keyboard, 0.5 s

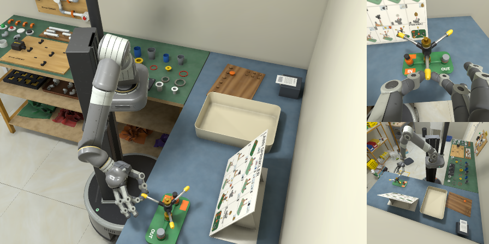R -173 1266 845, 68 68 -26, -41 6 -91, 10, tips 0 -18 175, 30 94 176, 0 15 177, -30 94 176. Base. Camera 1413, 0 71 70, 100 0 0

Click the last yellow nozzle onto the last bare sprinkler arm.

> a1 r2 w8 i2 e3 j3 x10 thumb 0 -18 9 middle 0 28 15
